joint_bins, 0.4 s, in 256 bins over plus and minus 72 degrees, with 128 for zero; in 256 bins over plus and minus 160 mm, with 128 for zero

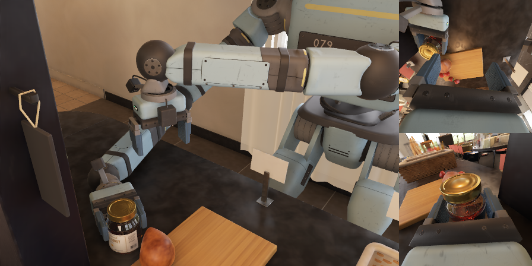R joints 47 24 -43 56 138 -48 85, 802 -183 55, 42 91 0, 91 -42 0, 69. L joints 90 -17 -87 40 -92 92 -56, 680 -183 199, 0 0 -100, -92 39 0, 94. Torso joints 349. Camera 1138 286 583, -68 -54 -49, -62 78 0

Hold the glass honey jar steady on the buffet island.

124 133 129 139 128 131 131 149 128 128 128 129 128 128 117 255 128
